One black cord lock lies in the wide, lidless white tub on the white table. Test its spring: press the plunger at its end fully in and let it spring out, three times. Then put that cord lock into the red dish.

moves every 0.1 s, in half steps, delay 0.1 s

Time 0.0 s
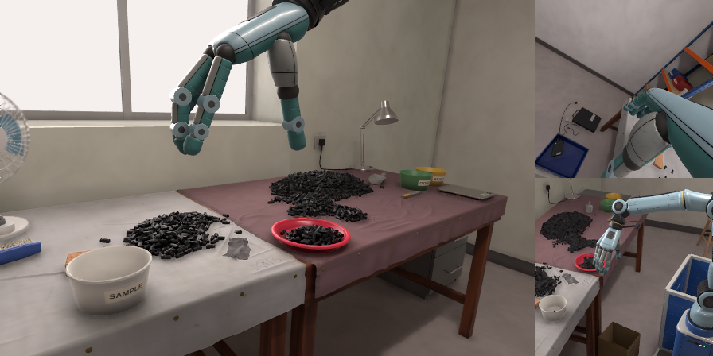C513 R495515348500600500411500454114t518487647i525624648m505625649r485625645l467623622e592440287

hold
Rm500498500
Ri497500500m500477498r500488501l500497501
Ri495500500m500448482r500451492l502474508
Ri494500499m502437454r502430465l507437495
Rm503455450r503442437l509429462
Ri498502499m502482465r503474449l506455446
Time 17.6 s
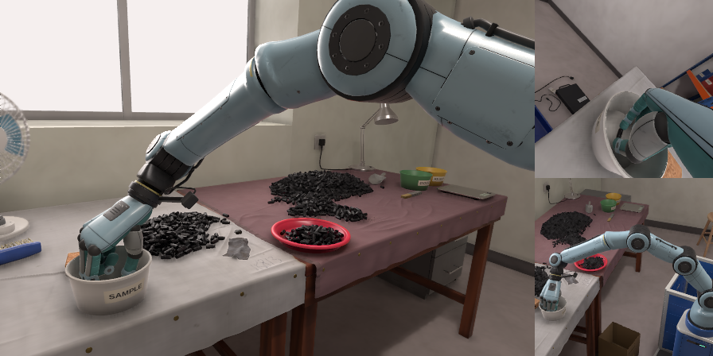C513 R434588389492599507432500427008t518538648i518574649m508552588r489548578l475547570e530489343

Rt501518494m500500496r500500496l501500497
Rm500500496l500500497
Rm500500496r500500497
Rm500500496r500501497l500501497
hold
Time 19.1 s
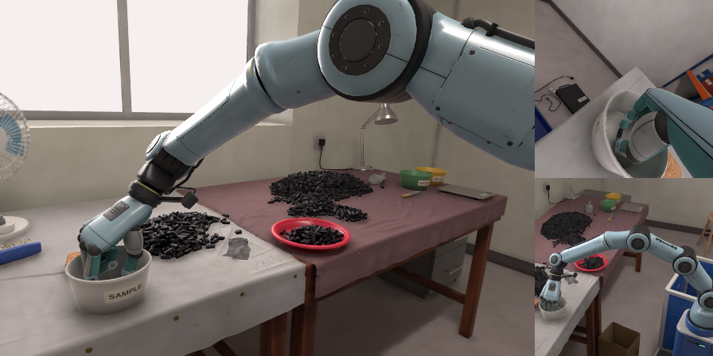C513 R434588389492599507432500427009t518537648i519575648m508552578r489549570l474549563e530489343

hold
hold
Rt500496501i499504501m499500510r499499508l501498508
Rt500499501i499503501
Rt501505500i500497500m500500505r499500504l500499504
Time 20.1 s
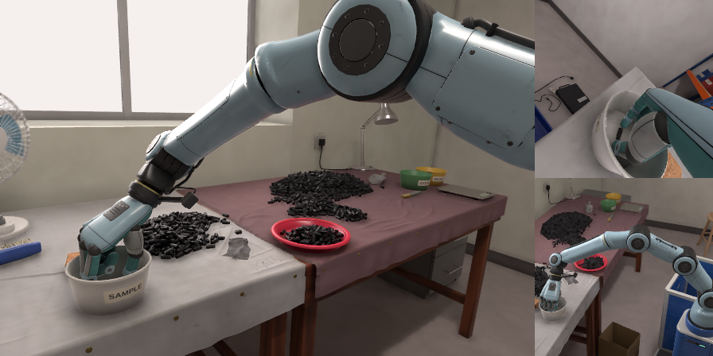C513 R434588389492599507432500427015t518533648i518580650m508552588r488548578l475547571e530489343

R501500499t500506500i500494500
Rt500506500i500493500
Rt500502499i500497499
R501500499t500502499i500497499m500500498r500500499l500500499
Rr500501498l500500498
Rm500500497
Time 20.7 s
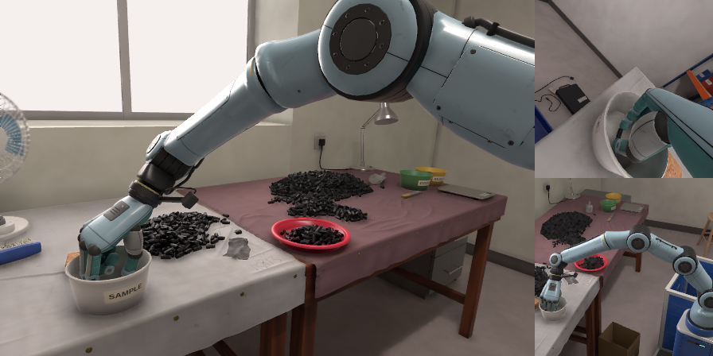C513 R434588389492599507432500427009t518537648i518575649m508552588r488548578l475547571e530489343

Rr500500498l501500498
Rr500500499
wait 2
R500492500
R500484500
R500468500
R500454500
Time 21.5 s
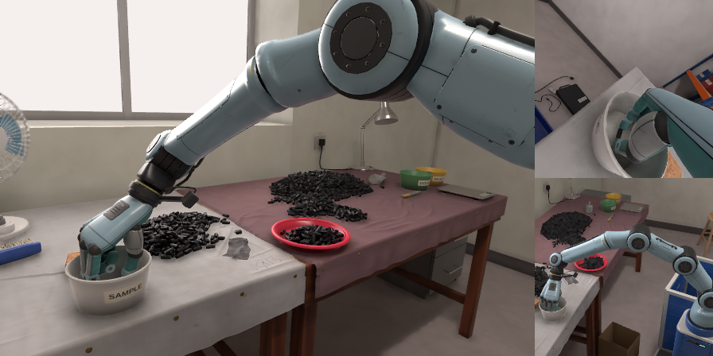C513 R434588389492599507432500427009t518537648i518575649m508552585r488548576l475547568e530488342

R500436500
R500424500
R501420499
R500424500
R501434499
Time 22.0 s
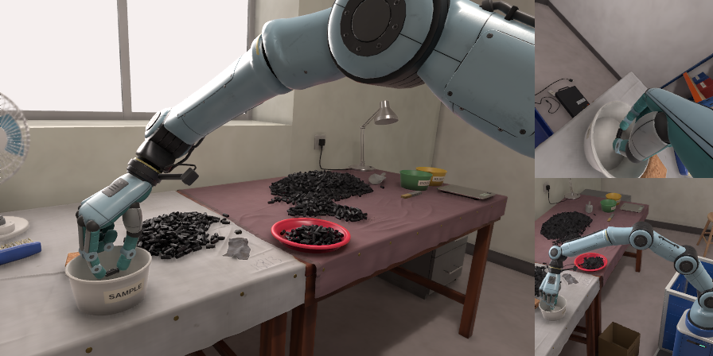C513 R434576389492599507432500427009t518537648i518575649m508552585r488548576l475547568e532484341

R501448501
R501466501
hold
hold
hold
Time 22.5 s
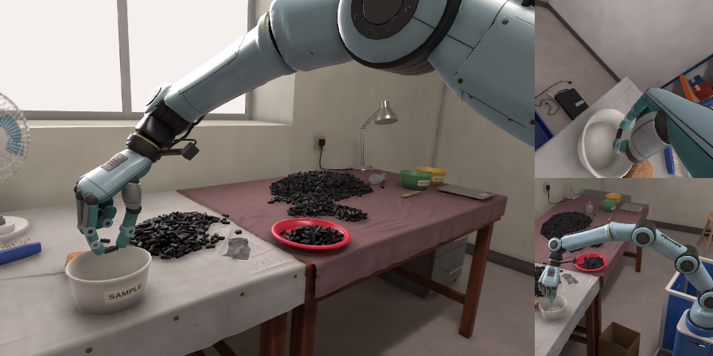C513 R434567389492599507432500427009t518537648i518575649m508552585r488548576l475547568e534481339

hold
R512494511
R527490524
R546486545501502501500
R564486561502504504500
R583492578503506503500
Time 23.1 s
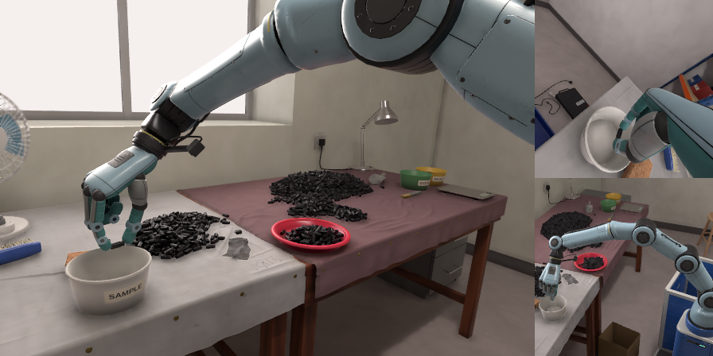C513 R437565392492599507432500427009t518537648i518575649m508552585r488548576l475547568e535480340

R599496593503506503500
R608500604503506503500
R614504610503506503500
R614506610504508501500
R614508610504508501500
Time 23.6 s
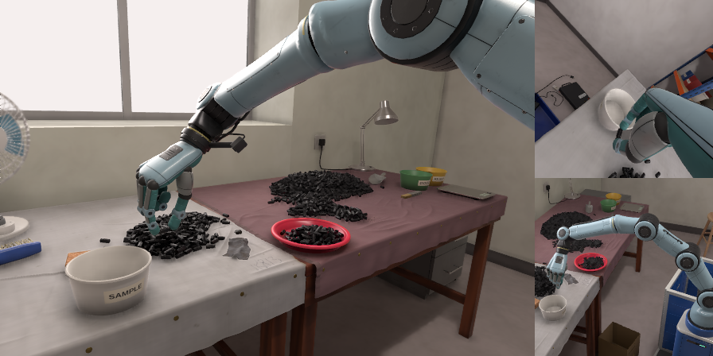C513 R455565409490599509429499430009t518537648i518575649m508552585r488548576l475547568e545479347

R614508610506508503500
R615510611506506503500
R615508611506506503500
R615508608504506501500
R615508608504508501500
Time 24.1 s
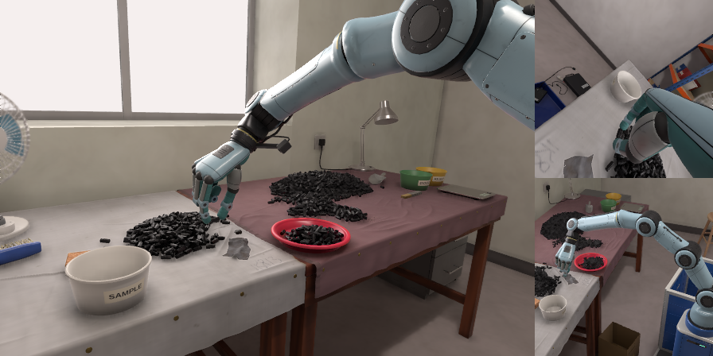C513 R476566431488599512426499433009t518537648i518575649m508552585r488548576l475547568e555481356

R614508610503508503500
R614508610503508503500
R614508610504506504500
R614512610506506503500
R612516608506506503500
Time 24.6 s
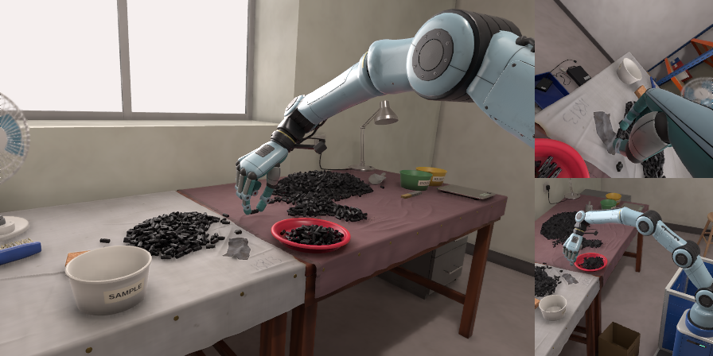C513 R498568452487598515423499437009t518537648i518575649m508552585r488548576l475547568e565488368

R605526599504508501500
R593536588504508501500
R577544570
R559546557504504501500
R543542542
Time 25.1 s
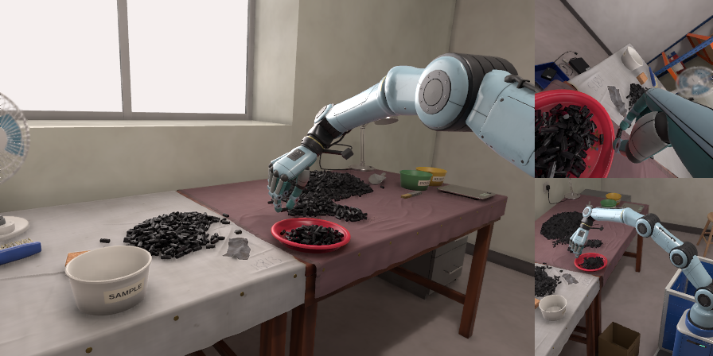C513 R517573471486597518420499440009t518537648i518575649m508552585r488548576l475547568e574499379

R531536528501504501500
R518524516501502501500
R509512508
hold
hold
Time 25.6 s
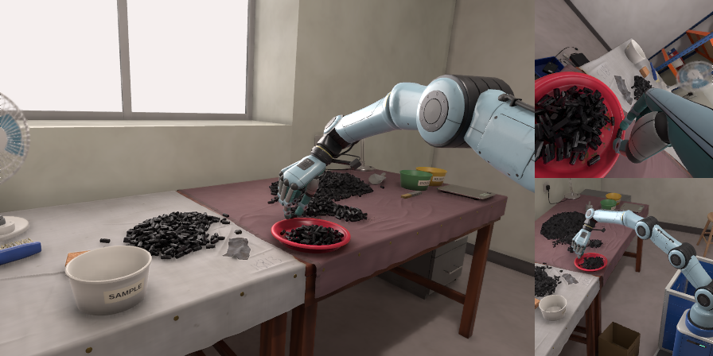C513 R523579477485597519419499441009t518537648i518575649m508552585r488548576l475547568e577505383

hold
hold
R503510500
R507518498
R507530498
R507534498501502499500
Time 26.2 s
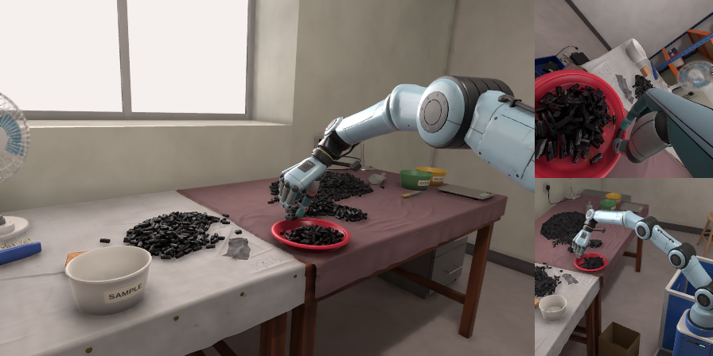C513 R524581477485597519419499441009t518537648i518575649m508552585r488548576l475547568e577505383

R506534500
R504530498
R503522500
R501516499
hold
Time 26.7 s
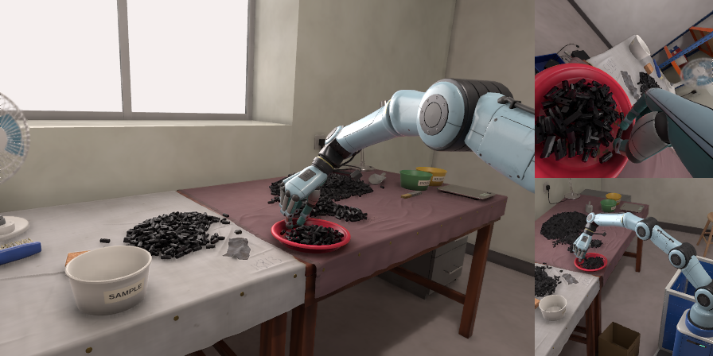C513 R525587477486597520418500442009t518537648i518575649m508552585r488548576l475547568e577506383

hold
R500500500
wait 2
Rt501501500i500499500
Rt501500500i500499500
Rt500499500i500501500
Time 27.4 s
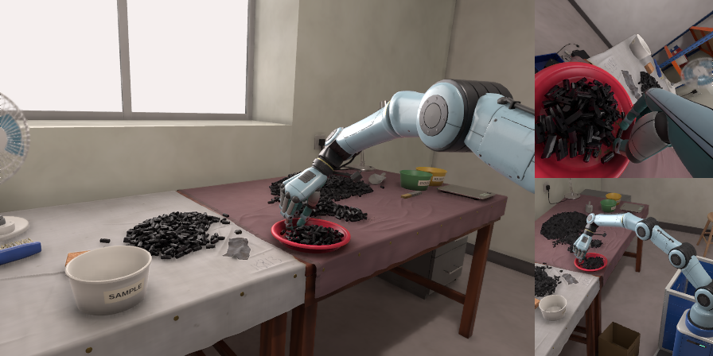C513 R525588477486597520418500442009t518537648i518575650m508552585r488548576l475547568e577506383

hold
Rt500499500i500502500
Rt500498500
Rt500496500i500505500
Ri500504500m500500502r500500501l500500501
